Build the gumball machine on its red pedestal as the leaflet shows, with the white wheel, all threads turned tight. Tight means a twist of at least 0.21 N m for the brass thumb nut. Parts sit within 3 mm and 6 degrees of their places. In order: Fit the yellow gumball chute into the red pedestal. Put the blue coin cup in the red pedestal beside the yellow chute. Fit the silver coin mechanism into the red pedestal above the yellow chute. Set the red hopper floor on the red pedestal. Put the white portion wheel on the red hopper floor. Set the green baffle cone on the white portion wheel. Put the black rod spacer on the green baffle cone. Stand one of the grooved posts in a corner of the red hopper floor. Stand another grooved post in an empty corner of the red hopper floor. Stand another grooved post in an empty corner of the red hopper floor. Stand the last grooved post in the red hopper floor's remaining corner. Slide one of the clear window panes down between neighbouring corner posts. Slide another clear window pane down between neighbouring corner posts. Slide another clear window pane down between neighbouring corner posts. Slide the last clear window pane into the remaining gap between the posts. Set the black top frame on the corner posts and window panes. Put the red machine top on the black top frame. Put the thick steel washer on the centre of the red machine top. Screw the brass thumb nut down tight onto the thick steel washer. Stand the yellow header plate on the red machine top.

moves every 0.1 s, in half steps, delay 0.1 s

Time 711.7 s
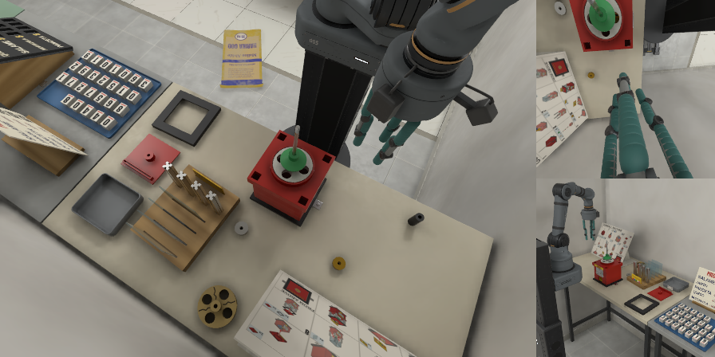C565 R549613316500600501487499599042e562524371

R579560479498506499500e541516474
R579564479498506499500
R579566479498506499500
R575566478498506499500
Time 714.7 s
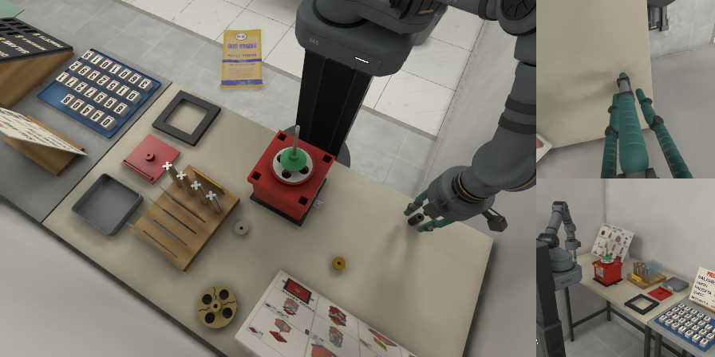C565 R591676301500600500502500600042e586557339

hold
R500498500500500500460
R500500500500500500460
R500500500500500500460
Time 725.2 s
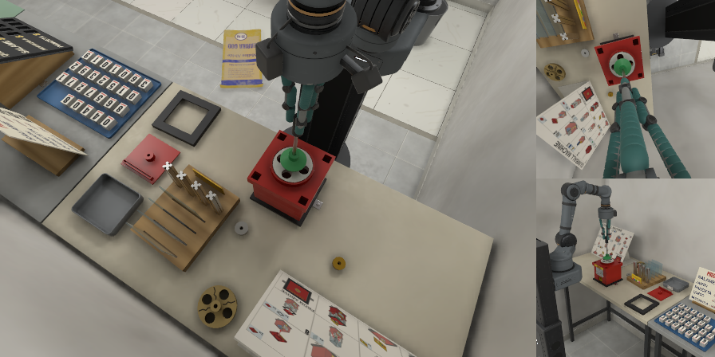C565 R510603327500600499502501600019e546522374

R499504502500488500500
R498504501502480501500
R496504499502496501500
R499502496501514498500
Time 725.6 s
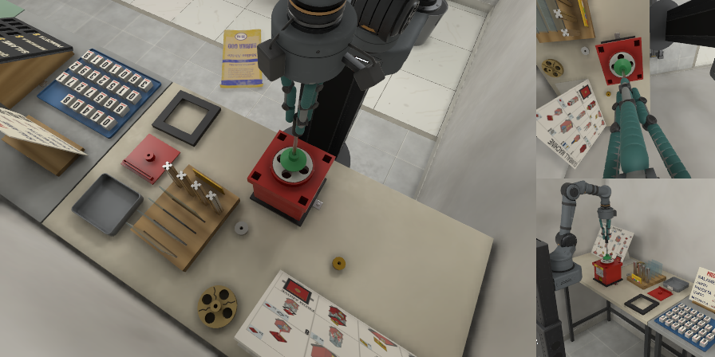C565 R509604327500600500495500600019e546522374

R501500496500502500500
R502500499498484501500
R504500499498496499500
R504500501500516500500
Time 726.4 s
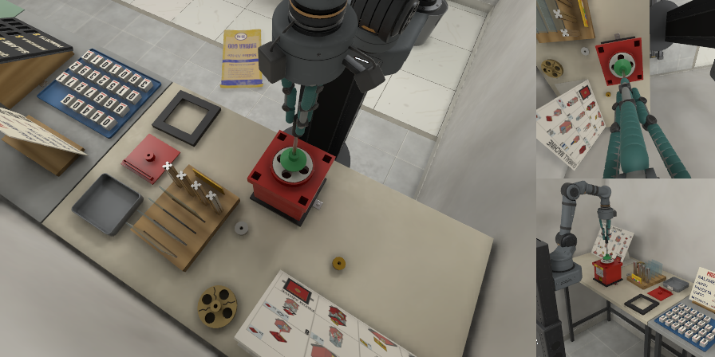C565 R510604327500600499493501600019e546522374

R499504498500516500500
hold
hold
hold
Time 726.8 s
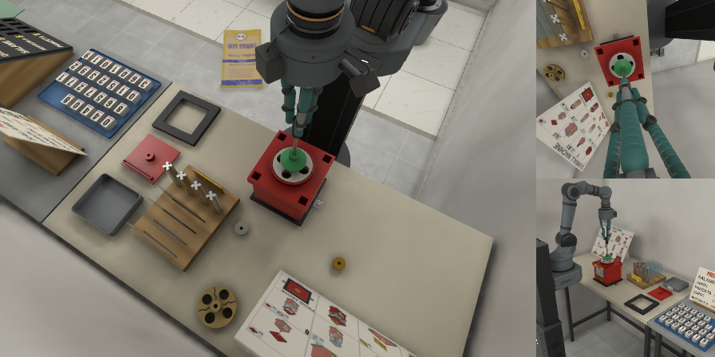C565 R510604327500600499502501600019e546522374

R500522500e504506493
R500544500
R502562501
R501568498
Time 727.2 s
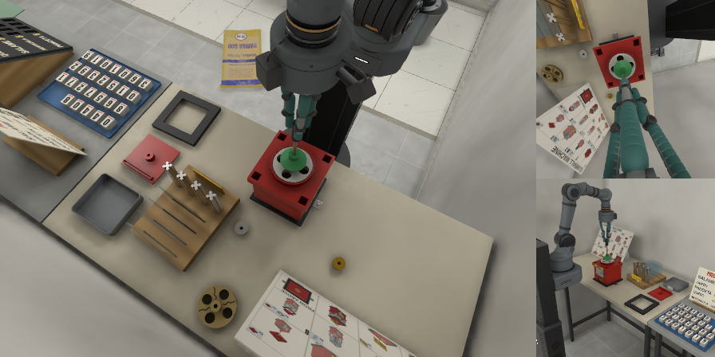C565 R510611327500600500502500600019e545523371

R500560500
R502544501
R502528499
R500518500
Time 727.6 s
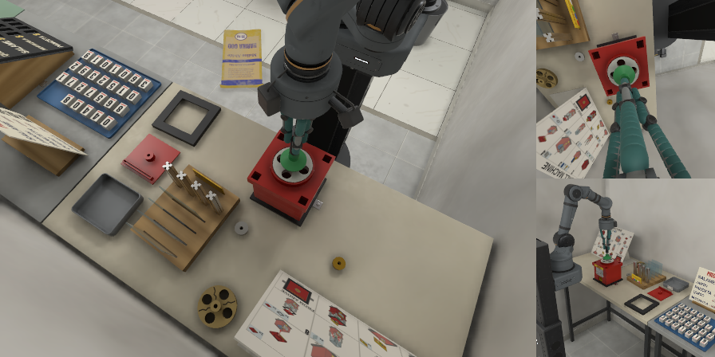C565 R510623327500600500502500600019e544525369

hold
hold
hold
hold
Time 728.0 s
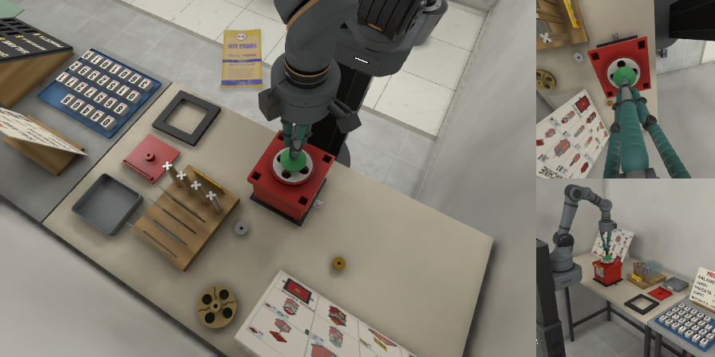C565 R510625327500600499502501600019e544525368

R500502500
R500504500
hold
hold
R501504498500500500514
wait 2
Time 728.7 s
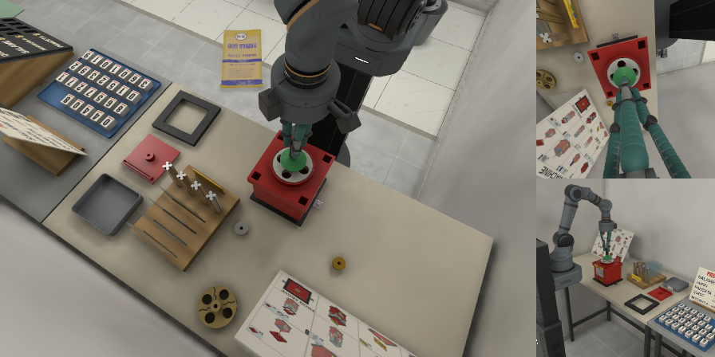C565 R510625326500600499502501600027e544525368

hold
hold
R499500502
R500488500
R500466500
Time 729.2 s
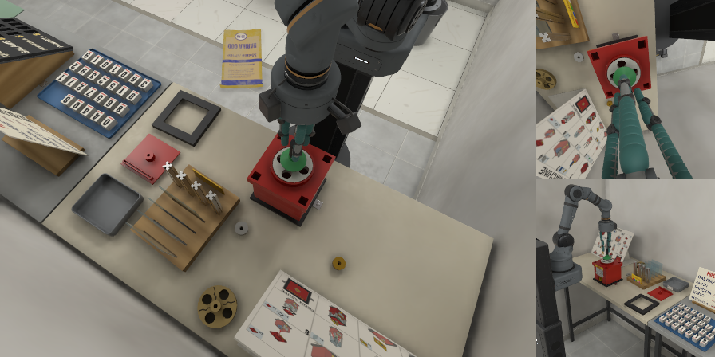C565 R510624326500600499502501600034e544525368

R500446500
R500438500
R500436500
R498436499
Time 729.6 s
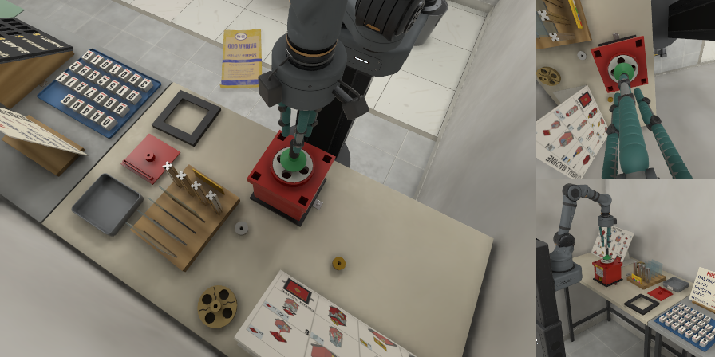C565 R510613327500600499502501600034e546523372

R489442501501502498500
R470454502501506498500
R441476502501512498500
R414502503502516499500
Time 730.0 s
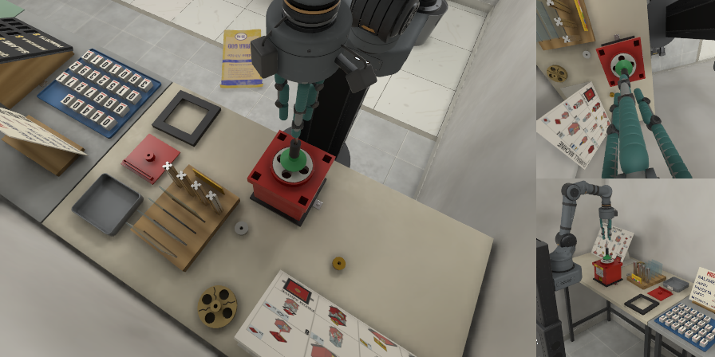C565 R505601327500600499505501600034e542523372

R398520502502520501500
R393528503500520500500
R397532504500520500500
R397536504499520502500
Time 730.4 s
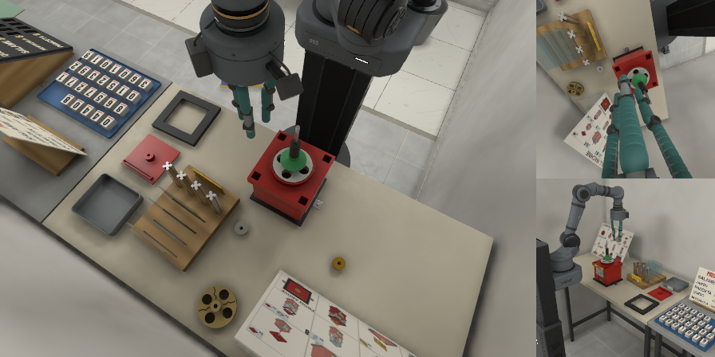C565 R483605328501600500520500598034e525527366

R399538505499522502500
R399542503498520501500
R401546503498520501500
R403550504499520502500
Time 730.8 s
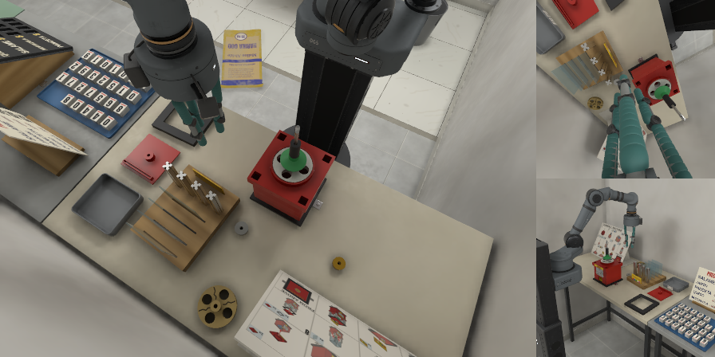C565 R461614329501600500535499594034e507534361

R408556503499520504500
R412564502499520504500
R427570502499520502500e439556487
R444576501498518501500
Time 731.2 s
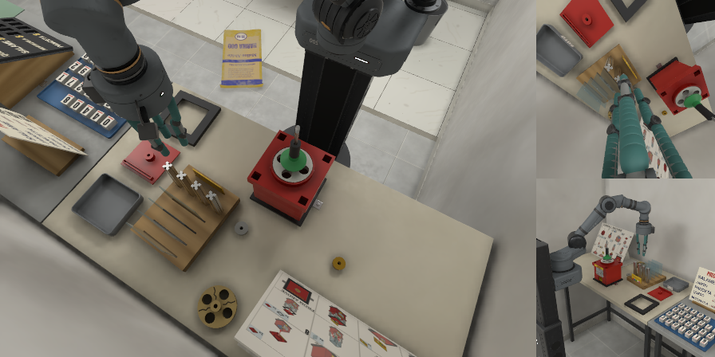C565 R441627330501600501549499587034e490545358

R467572499497514503500
R485556500499510504500
R499534498
R501514498
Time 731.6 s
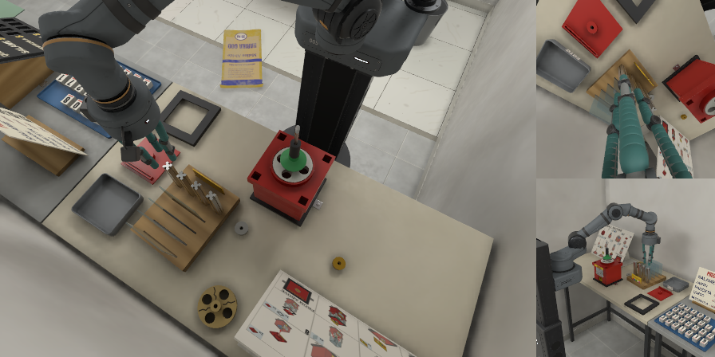C565 R435641330501600500557499582034e485552357

hold
hold
hold
hold
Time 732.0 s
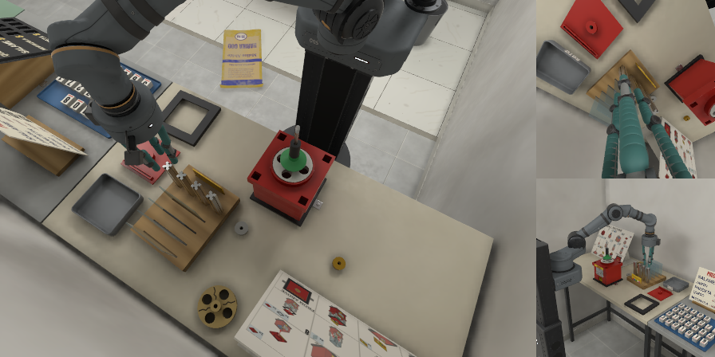C565 R435642330500600500557500582034e486552357

hold
hold
R500516500
R500532500
R500542500500502500500
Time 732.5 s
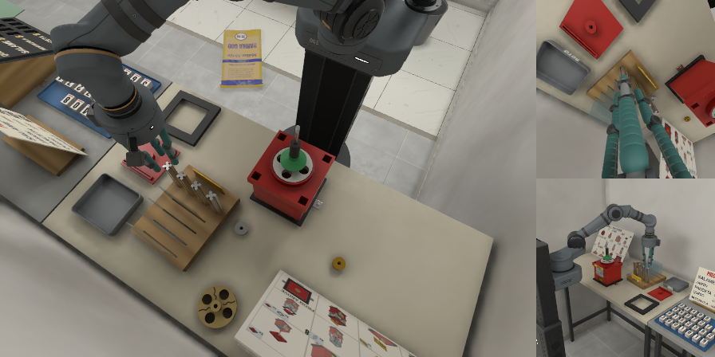C565 R435646330500600500557500582034e485553356

R500546500
R500538500500502500500
R502526499
R500514500
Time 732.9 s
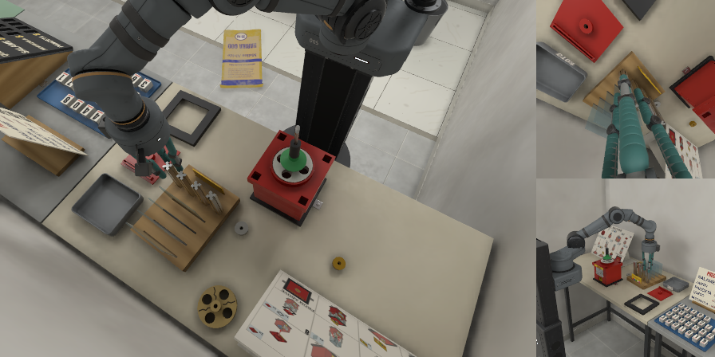C565 R435654330500600500558500581034e484557355

hold
hold
R500498500500500500466
R500500500
hold
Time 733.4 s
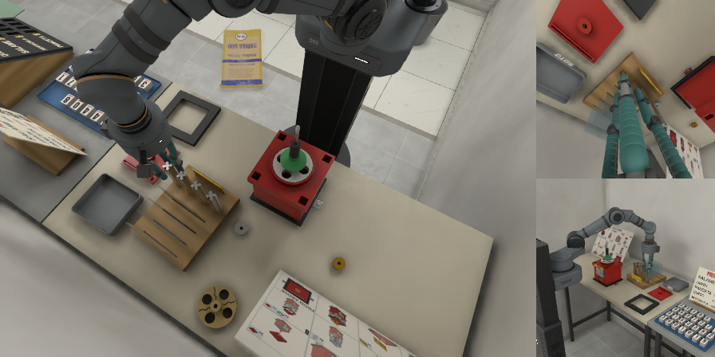C565 R435654330500600500558500581031e484557355

hold
hold
hold
hold
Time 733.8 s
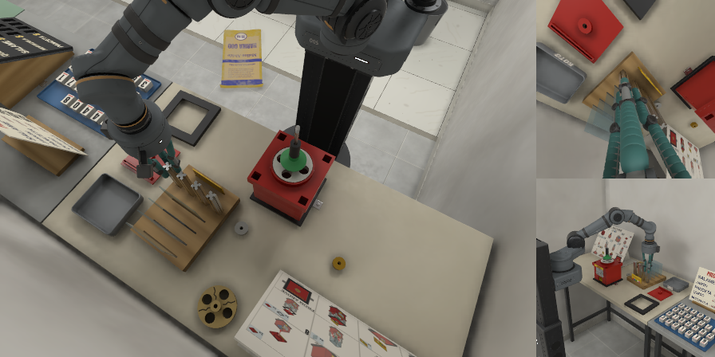C565 R435655330500600500558500581021e484557355

hold
hold
hold
R500476500
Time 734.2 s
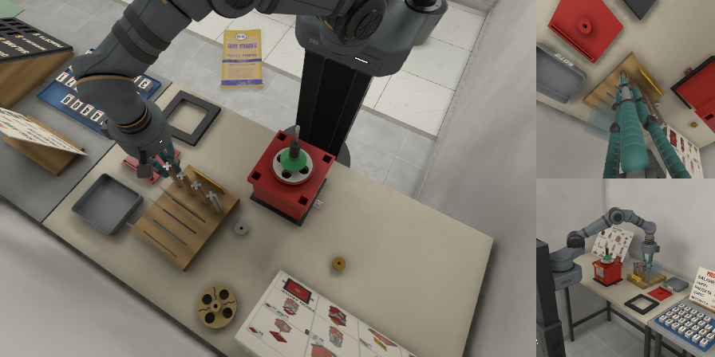C565 R435655330500600500558500581020e484557355

R504452501
R518438511498500499500
R533432522494498498500
R551428531492498498500
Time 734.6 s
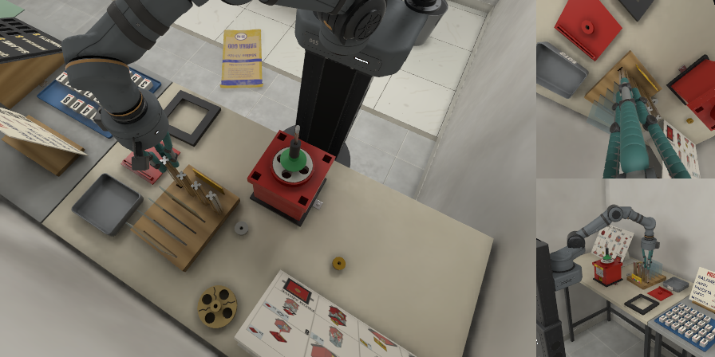C565 R438644332500600498558501581020e490548359

R567428536493498496500
R575430536493498496500
R578434533493498496500
R583438530493498494500
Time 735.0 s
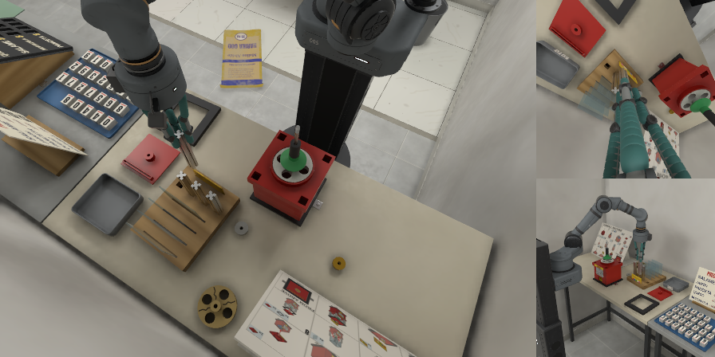C565 R452628339500600491557507582020e506534368

R585442528495498495500
R590446526495498496500
R594450520493498496500
R598454515493498494500
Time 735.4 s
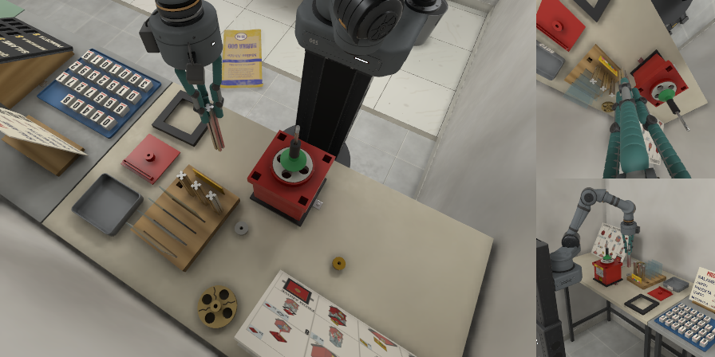C565 R471615345502599485556511582020e526525376

R601460512493496494500
R602468506493496496500
R605474503493498496500
R609484498493498496500
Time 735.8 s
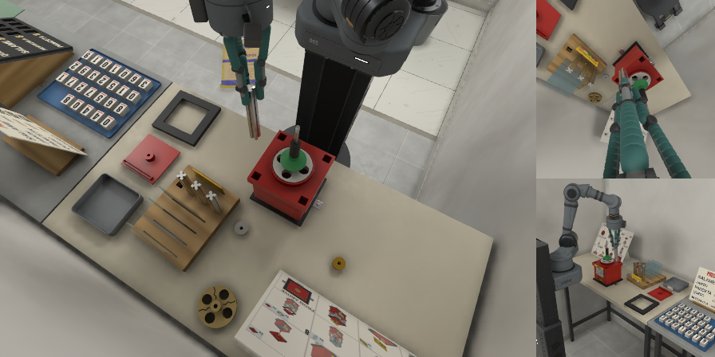C565 R496606347504598478554516582020e548521383

R609494491493498496500
R606508484493498496500
R602522479493498496500
R588538477493498496500
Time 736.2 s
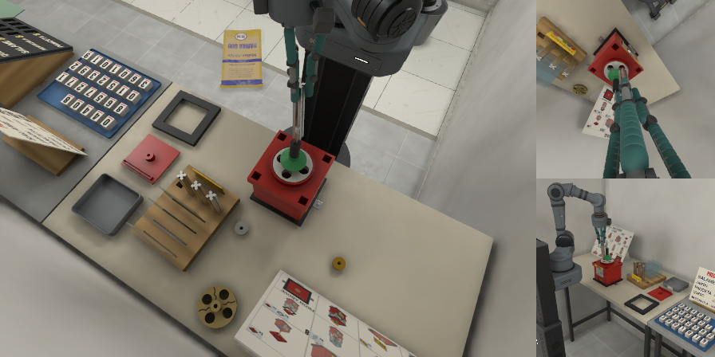C565 R517607344506596473554520582020e566521391

R568550480493498496500
R539550486494498498500
R517540492496498499500
R505520497
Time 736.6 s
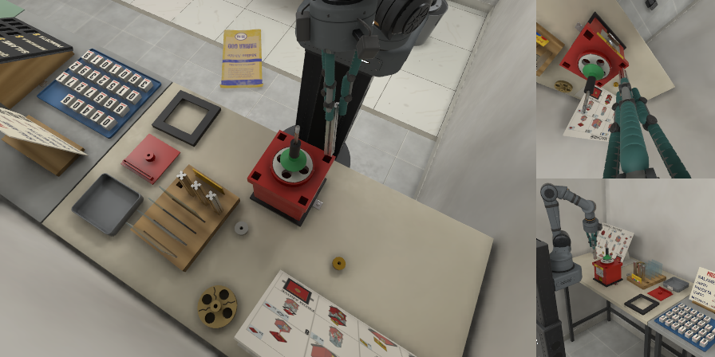C565 R529617341508595469553523582020e568521393

R500506500498500499500
hold
hold
hold
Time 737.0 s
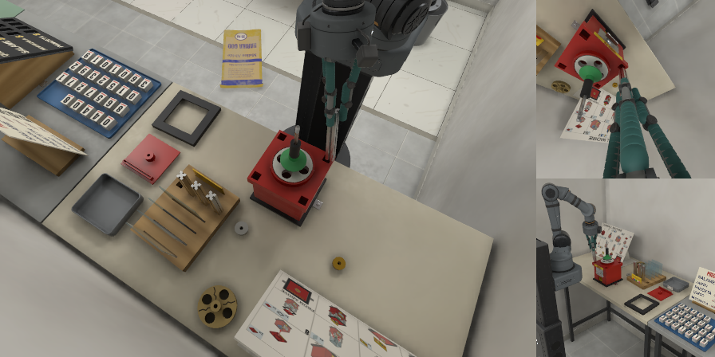C565 R530619340508594468553523582020e568521392

hold
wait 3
R498504499
R496510501
R498512501
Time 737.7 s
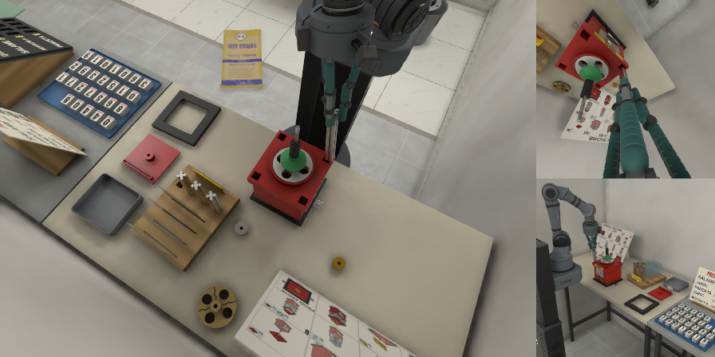C565 R529620340508594468553523582020e567521392

R498510501
R498506506
R497502510
R497500510
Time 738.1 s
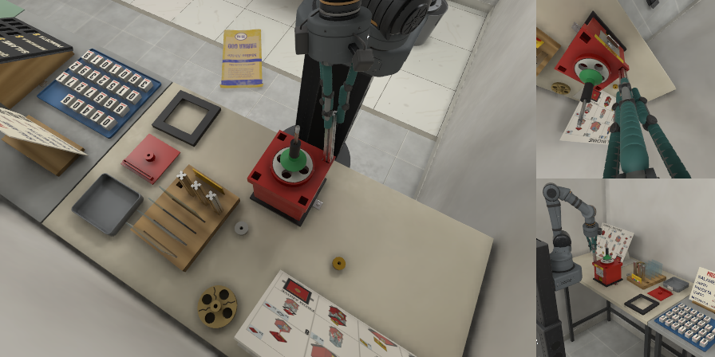C565 R529621342508594468553523582020e567521391

R498500506504500501500
R501498496514500502500
R504498485521500506500
R506498479523500507500e490500478
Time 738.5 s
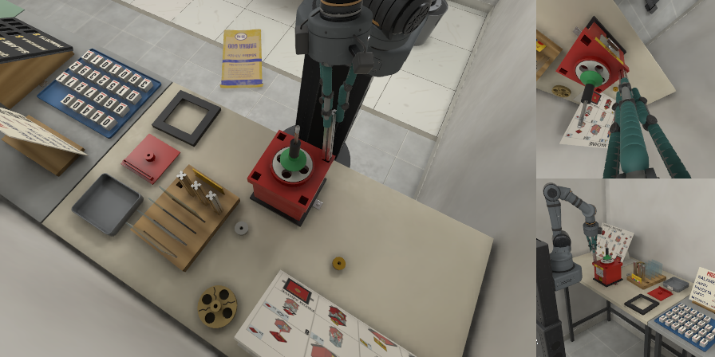C565 R529621340506597476553517583020e565521391

R506498479521500506500
R505500481519500505500
R504500480517500505500
R502502480513500504500
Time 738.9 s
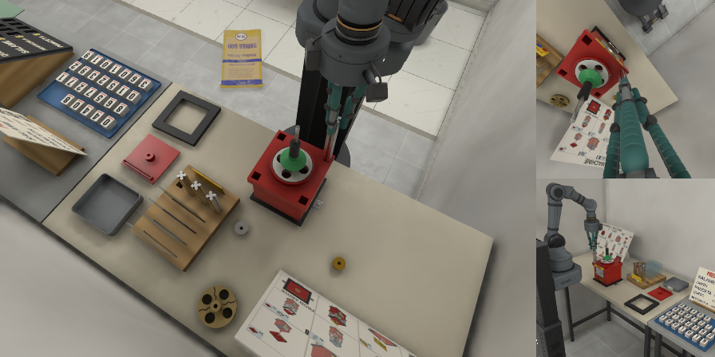C565 R530621336502600493552505585020e562522383

R502502484509500505500
R501502490
hold
hold
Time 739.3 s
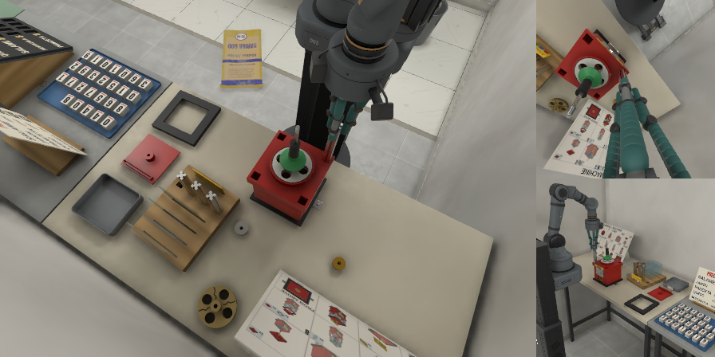C565 R531622334501600497552502585020e561523380

R500504494502500501500
R501508490504500501500
R503508490
R502506494499498502500
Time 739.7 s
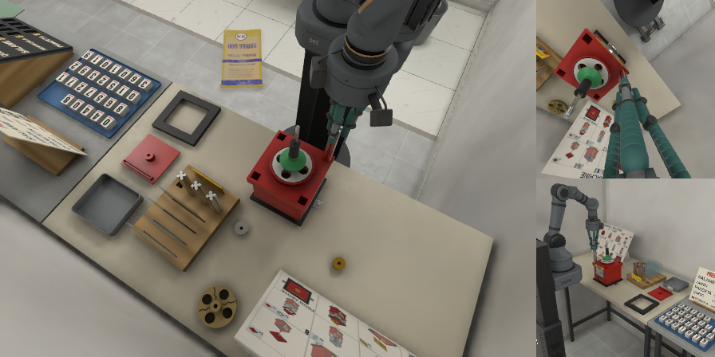C565 R531623332501600500552500585020e560523377

hold
hold
hold
R498500499498500499512
hold
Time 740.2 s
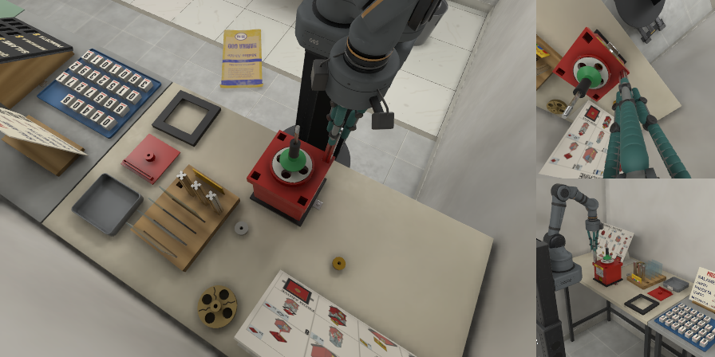C565 R531623332500600500552500586020e560523377

hold
R502500501
hold
hold
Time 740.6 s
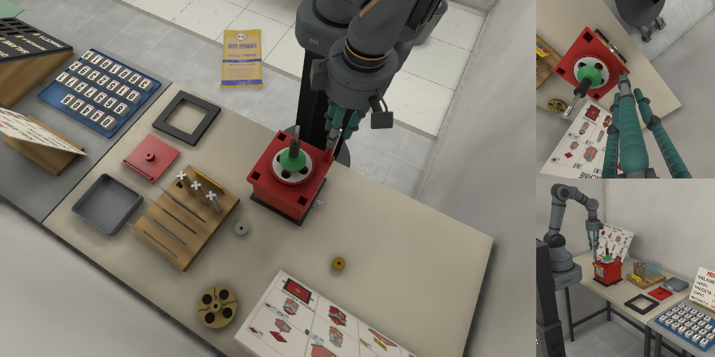C565 R531623332500600499552501586032e560523377

R500488500
R500468500
R496448499
R494436500
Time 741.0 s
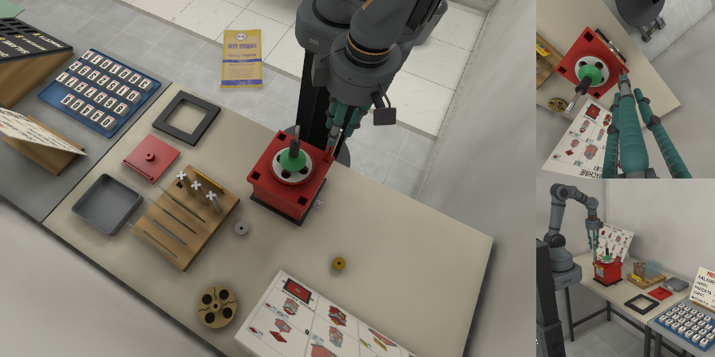C565 R531618332500600499552501586032e561522380

R476434497500502500500
R448434493
R424444491502502499500
R405464490502502499500
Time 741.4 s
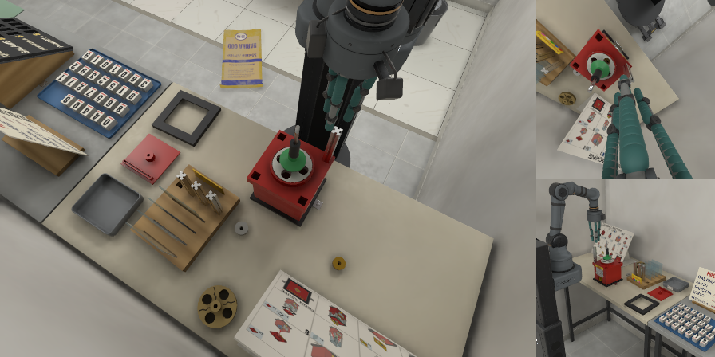C565 R523603331499600499553501585032e557522379

R397484489
R397500489500502500500
R399514490500504500500
R399524490
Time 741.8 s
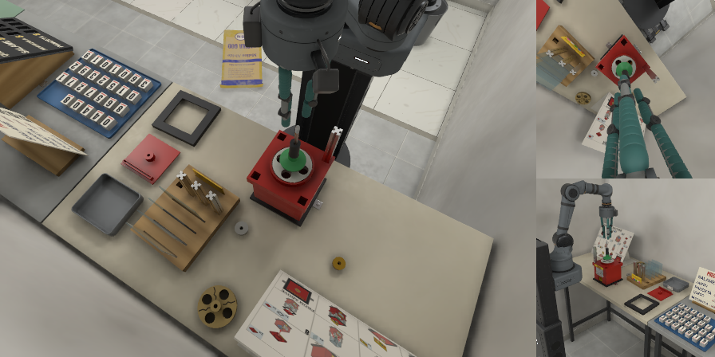C565 R501601329500600500554500584032e541524370

R401532489
R403538489499502502500
R407544490
R410550489498502501500
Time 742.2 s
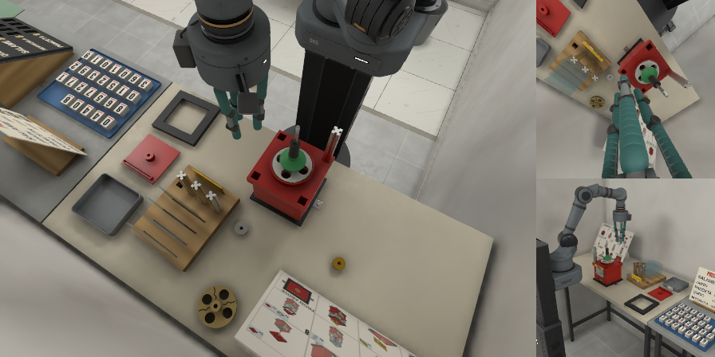C565 R480608327501600501555499583032e523530363

R413556490498502501500
R415560491499502502500
R420564490499502502500
R422570490498502501500
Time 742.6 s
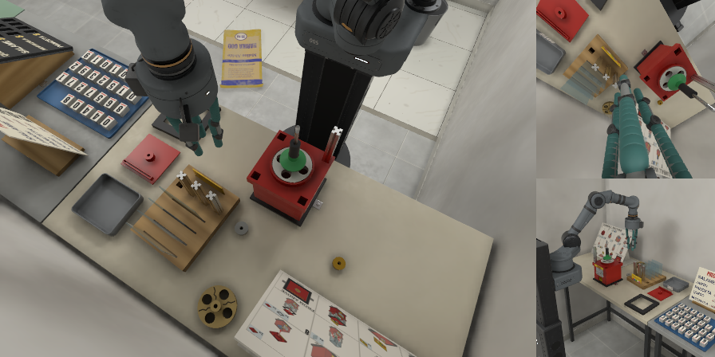C565 R461621325501600501556499583032e506539357

R430572491498502501500
R440570493
R458562494499502504500
R481550495
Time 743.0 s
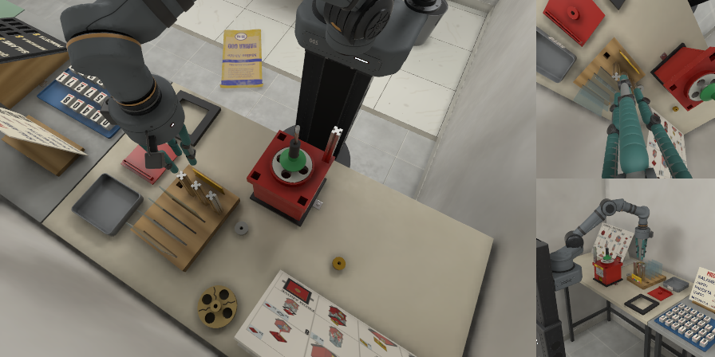C565 R446636324501600501558499582032e494549353

R495530496e501518496
R500512500e504508499
Re506500502
hold
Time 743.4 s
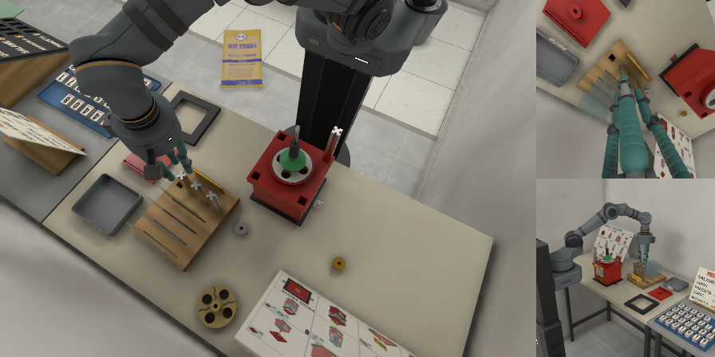C565 R445642323500600500558500582032e493551353

hold
hold
hold
hold
R500516500
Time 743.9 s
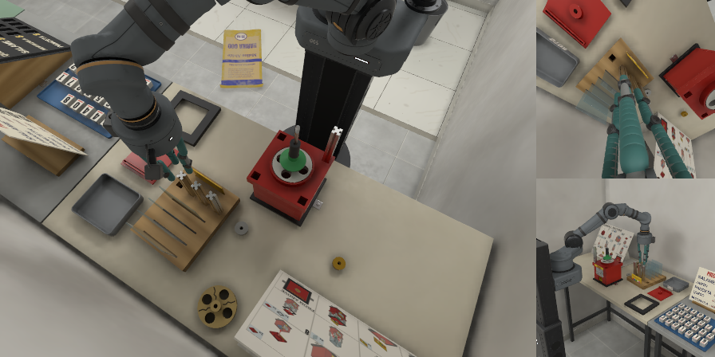C565 R445642323500600500558500582032e494551353

R500534500
R500544500
R500546500498500499500
R500538500
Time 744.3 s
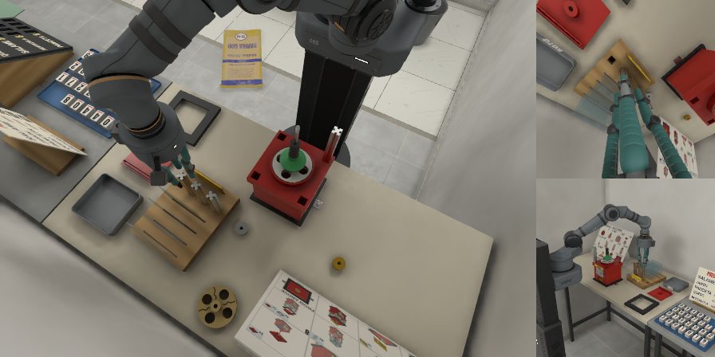C565 R445652324500600500558500581032e492555352

R500528500
R500514500
hold
hold
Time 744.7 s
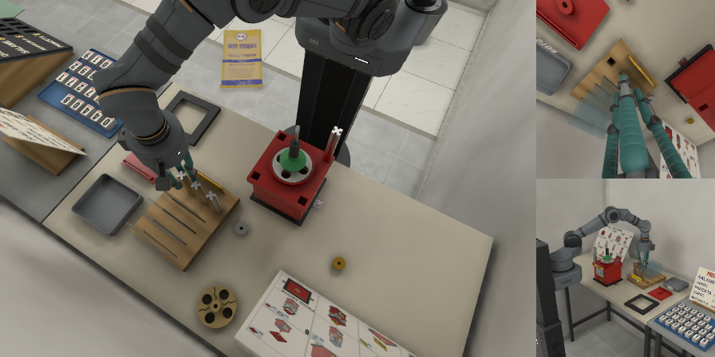C565 R445654324500600500558500581032e491557351

R500500500500500500468
hold
hold
hold
hold
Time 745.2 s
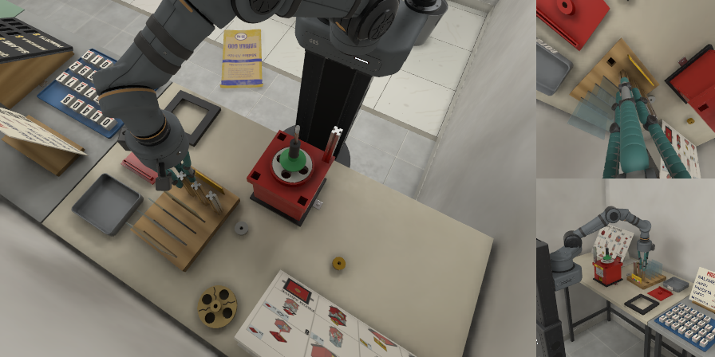C565 R445655324500600500558500581021e491557351

hold
hold
hold
hold
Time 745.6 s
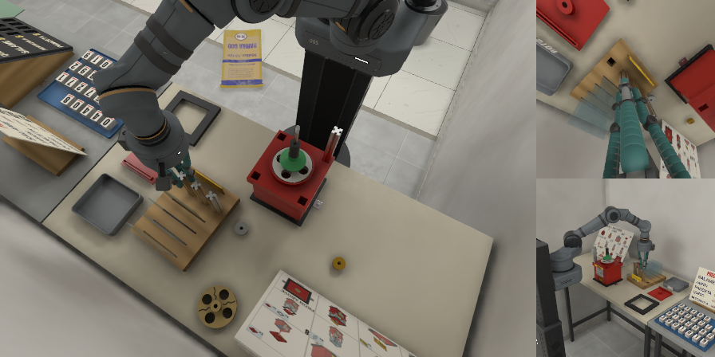C565 R445655324500600500558500581021e491557351

hold
R500476500
R502452501
R507434504501500496500
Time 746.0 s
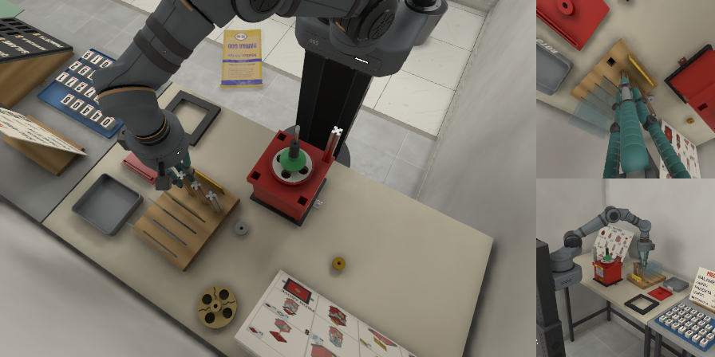C565 R444651323500600499558500581020e493554352

R518424509503498490500
R537420517504498487500
R556424524504498485500
R574430533504496485500
